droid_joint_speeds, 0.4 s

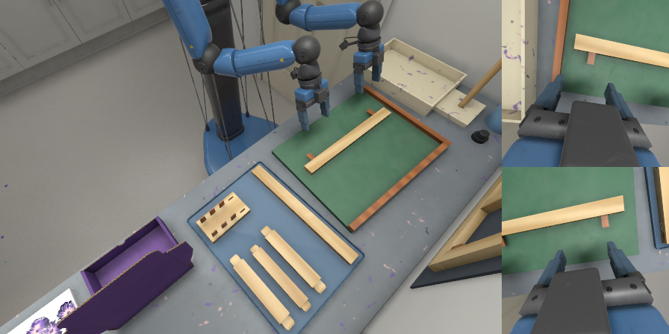R joints -35 6 106 -12 -94 32, 477 1 120, 38 0 -93, -1 -100 0, 80. L joints 8 -4 117 3 -92 -8, 477 262 118, 37 0 -93, 0 -100 0, 80. Torso joints 734. Base. Camera 805 -486 776, -42 28 -86, 61 79 -4

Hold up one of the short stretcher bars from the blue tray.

[0.00, 0.00, 0.00, 0.00, 0.00, 0.00, 0.15, 0.00, 0.00, 0.00, 0.00, 0.00, 0.00, 0.15, 0.000, 0.058, -0.266, 0.031]
